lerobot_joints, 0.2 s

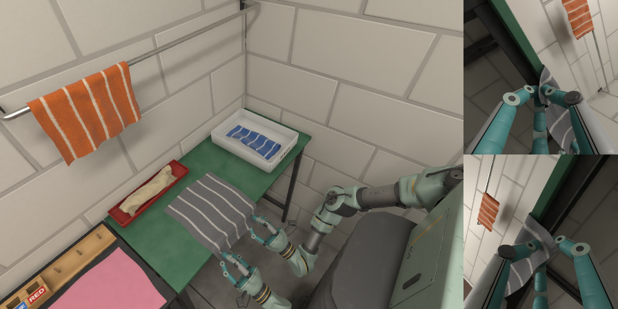R joints 41 8 -122 64 -8 -137 6, 508 -66 767, 91 -1 40, 40 0 -91, 13, tips 0 -9 147, 15 9 147, -15 9 146. L joints 10 18 -58 76 -89 -78 -27, 503 116 784, 92 -2 39, -39 1 92, 0, tips 0 8 148, 5 -4 148, -5 -5 148. Torso joints 349. Base. Camera 260 355 1625, 44 -54 -72, -79 -61 -3
{"right_j1.pos": 41.4, "right_j2.pos": 8.1, "right_j3.pos": -122.3, "right_j4.pos": 64.1, "right_j5.pos": -8.0, "right_j6.pos": -137.4, "right_j7.pos": 5.6, "right_grip.pos": 9, "right_thumb_x.pos": 0.0, "right_thumb_y.pos": -8.6, "right_thumb_z.pos": 146.6, "right_index_x.pos": 15.0, "right_index_y.pos": 8.6, "right_index_z.pos": 146.6, "right_middle_x.pos": -15.1, "right_middle_y.pos": 9.0, "right_middle_z.pos": 146.5, "left_j1.pos": 10.5, "left_j2.pos": 17.8, "left_j3.pos": -58.5, "left_j4.pos": 75.8, "left_j5.pos": -88.8, "left_j6.pos": -78.2, "left_j7.pos": -27.4, "left_grip.pos": 0, "left_thumb_x.pos": 0.0, "left_thumb_y.pos": 7.7, "left_thumb_z.pos": 147.5, "left_index_x.pos": 4.6, "left_index_y.pos": -4.4, "left_index_z.pos": 147.5, "left_middle_x.pos": -5.1, "left_middle_y.pos": -5.5, "left_middle_z.pos": 148.1, "t1.pos": 348.7, "forward.pos": 0.0, "left.pos": 0.0, "turn_left.pos": 0.0}

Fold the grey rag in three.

{"right_j1.pos": 41.6, "right_j2.pos": 8.8, "right_j3.pos": -122.5, "right_j4.pos": 65.8, "right_j5.pos": -8.2, "right_j6.pos": -137.5, "right_j7.pos": 5.4, "right_grip.pos": 3, "right_thumb_x.pos": 0.0, "right_thumb_y.pos": -4.9, "right_thumb_z.pos": 146.5, "right_index_x.pos": 11.0, "right_index_y.pos": 6.1, "right_index_z.pos": 146.6, "right_middle_x.pos": -11.1, "right_middle_y.pos": 6.0, "right_middle_z.pos": 146.5, "left_j1.pos": 10.5, "left_j2.pos": 17.8, "left_j3.pos": -58.5, "left_j4.pos": 75.8, "left_j5.pos": -88.9, "left_j6.pos": -78.2, "left_j7.pos": -27.4, "left_grip.pos": 37, "left_thumb_x.pos": 0.0, "left_thumb_y.pos": -27.6, "left_thumb_z.pos": 121.1, "left_index_x.pos": -31.8, "left_index_y.pos": 18.5, "left_index_z.pos": 106.8, "left_middle_x.pos": 33.2, "left_middle_y.pos": 19.7, "left_middle_z.pos": 106.3, "t1.pos": 348.7, "forward.pos": 0.0, "left.pos": 0.1, "turn_left.pos": 0.0}
